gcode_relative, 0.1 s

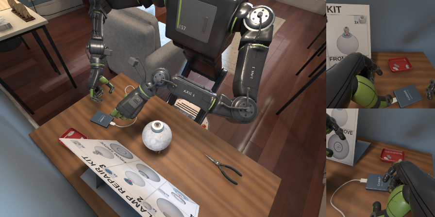R 469 -190 89, -1 55 -83, 100 2 0, 29, tips 16 16 108, 16 76 108, 7 44 75, -10 40 66, -21 39 59. L 518 -61 157, 14 -62 -77, -98 -19 -2, 30, tips 16 -15 125, 16 -77 126, 6 -43 73, -10 -40 65, -21 -39 58. Base. Camera 737 298 699, -50 -33 -80, -60 80 5

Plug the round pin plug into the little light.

T1 G91 G1 X-14.7 Y4.4 Z-1.0 A0.4 B0.0 C-2.1 S15.5
T1 M100 (thumb) 0.3 3.2 0.2
T1 M100 (index) 0.4 -0.9 0.3
T2 G91 G1 X-3.6 Y15.8 Z13.3 A-2.3 B-0.5 C-0.6 S41.3
T2 M100 (thumb) -0.8 10.4 0.4
T2 M100 (index) -0.9 -10.7 0.7
T2 M100 (middle) 0.0 0.0 1.6
T2 M100 (little) -0.2 0.0 1.5
